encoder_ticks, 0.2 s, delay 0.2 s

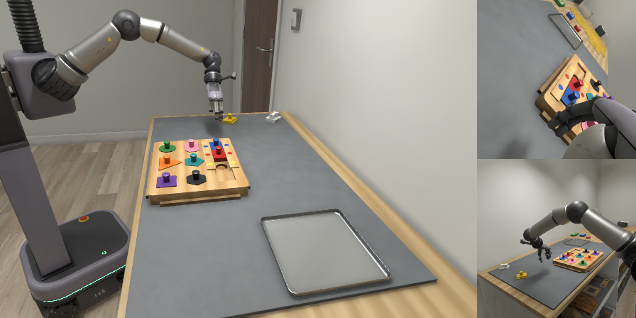R joints 133 15 -17 69 -35 -73 115, 493 -434 888, 0 0 -100, -55 -84 0, 41, tips 12 12 104, 20 66 106, 5 66 105, -9 34 56. Torso joints 640. Base. Camera -112 -1209 1250, 59 64 -48, 75 -66 3
3562,2214,1856,2837,1648,1212,3357,41,12,12,104,20,66,106,5,66,105,-9,34,56,640,0,0,2048

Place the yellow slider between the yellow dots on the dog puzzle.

3564,2216,1855,2840,1647,1214,3356,42,12,12,105,20,66,106,5,67,105,-9,34,55,640,89,54,2049
